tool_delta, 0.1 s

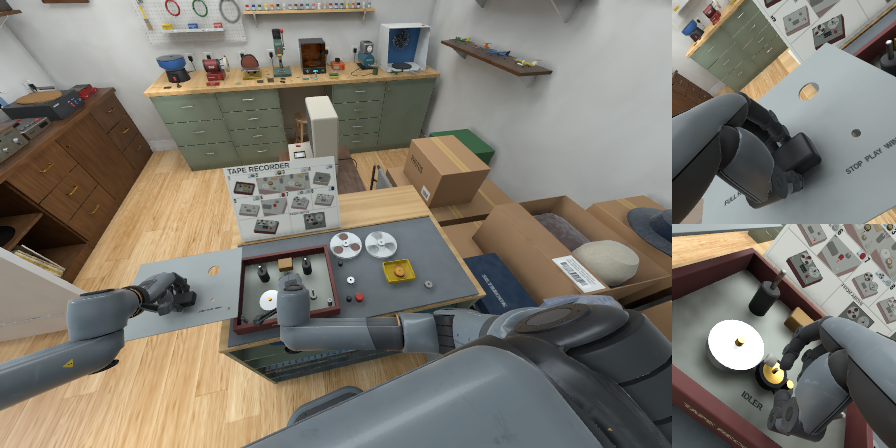R -142 690 292, -1 100 0, -30 0 96, 11, tips 17 27 107, 26 66 109, 6 44 75, -13 40 67. L -428 599 251, 0 100 -1, 19 -1 -98, 29, tips 17 -24 123, 26 -69 125, 6 -69 124, -15 -69 121. Base. Head -19 49. Camera 753, 0 75 66, 100 0 0

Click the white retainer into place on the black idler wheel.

R500499494t500500500i500499500m500500499r500500500 L500500497501500500485t507451475i497532487m500518491r498506498 B500500500
